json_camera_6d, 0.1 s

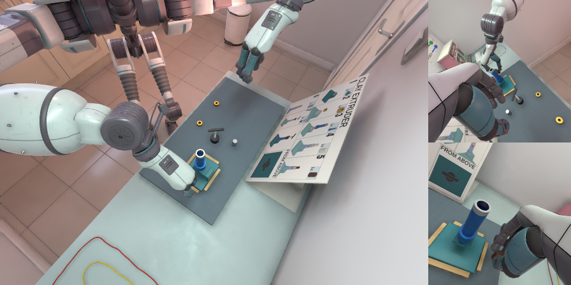R -97 120 611, -6 46 88, 77 58 -26, 6, tips 20 43 153, 35 70 155, 8 69 154. L 109 -214 601, -5 47 88, 59 -70 41, 33, tips 21 -31 153, 34 -85 155, 9 -84 154. Camera 689, 6 -47 -88
{"right": {"position": [-0.097, 0.120, 0.611], "rotation": [0.636, -0.666, 0.389, 0.769, 0.585, -0.257], "gripper": 0.006, "thumb": [0.020, 0.043, 0.153], "index": [0.035, 0.070, 0.155], "middle": [0.008, 0.069, 0.154]}, "left": {"position": [0.109, -0.214, 0.601], "rotation": [-0.809, -0.537, 0.240, 0.585, -0.698, 0.413], "gripper": 0.033, "thumb": [0.021, -0.031, 0.153], "index": [0.034, -0.085, 0.155], "middle": [0.009, -0.084, 0.154]}}

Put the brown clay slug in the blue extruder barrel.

{"right": {"position": [-0.091, 0.093, 0.564], "rotation": [0.523, -0.741, 0.421, 0.851, 0.486, -0.200], "gripper": 0.000, "thumb": [0.022, 0.051, 0.151], "index": [0.033, 0.064, 0.153], "middle": [0.008, 0.067, 0.153]}, "left": {"position": [0.109, -0.215, 0.602], "rotation": [-0.810, -0.535, 0.240, 0.584, -0.699, 0.413], "gripper": 0.033, "thumb": [0.021, -0.031, 0.153], "index": [0.034, -0.085, 0.155], "middle": [0.009, -0.084, 0.155]}}
